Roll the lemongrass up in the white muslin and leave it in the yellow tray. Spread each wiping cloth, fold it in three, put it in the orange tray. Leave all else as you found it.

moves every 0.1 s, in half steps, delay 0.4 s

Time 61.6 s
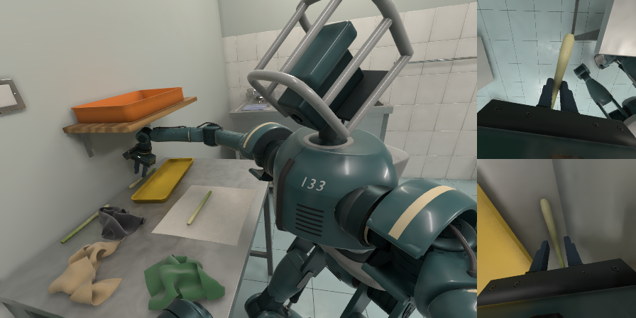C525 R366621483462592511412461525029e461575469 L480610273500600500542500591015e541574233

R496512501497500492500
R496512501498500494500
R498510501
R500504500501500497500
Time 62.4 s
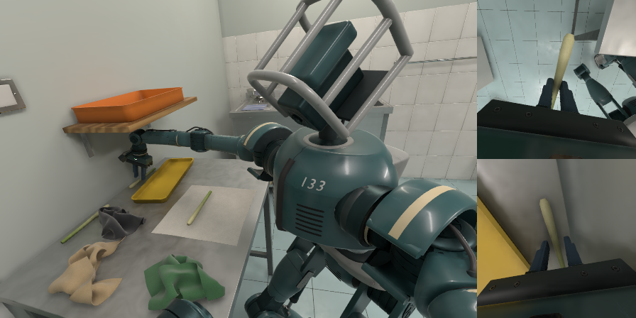C525 R365625483473596507408472526029e452575459 L480610273500600500542500591015e541574233

hold
R500504500
R500506500
R500506500
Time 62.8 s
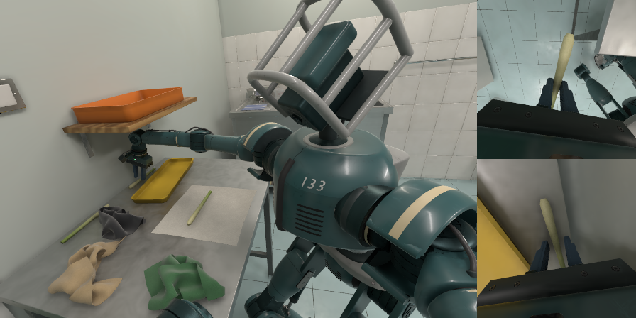C525 R365625483473596507407472526029e452575459 L480610273500600500542500591015e541574233

R500506500
R500506500
R500506500
R500506500
R500506500
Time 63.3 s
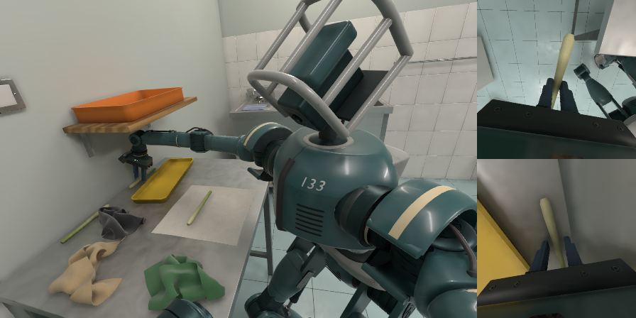C525 R365626483473596507407472526029e452575459 L480610273500600500542500591015e541574233

R500500500
hold
hold
hold
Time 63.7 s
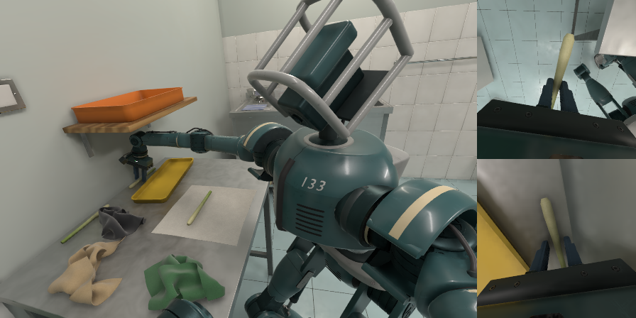C525 R365627483473596507407472526029e452576459 L480610273500600500542500591015e541574233

hold
hold
R500500500500500500494
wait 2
R500500500500500500494
hold
R500500500500500500494
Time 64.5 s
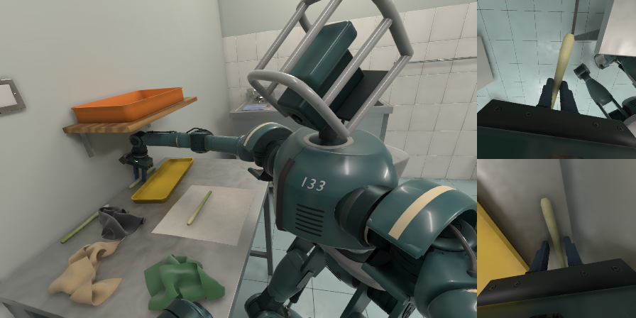C525 R365627483473596507407472526025e452576460 L480610273500600500542500591015e541574233

hold
R500500500500500500494
hold
hold
